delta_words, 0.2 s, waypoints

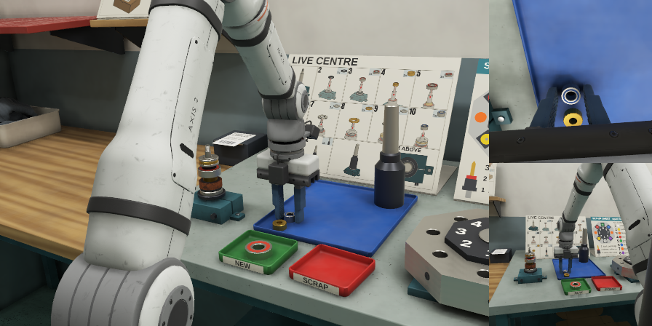R 61 428 929, 0 100 0, 83 0 -56, 33. Base. Camera 446, -2 32 95, 100 6 0

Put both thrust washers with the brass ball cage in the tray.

R left 1 up 11 away 1
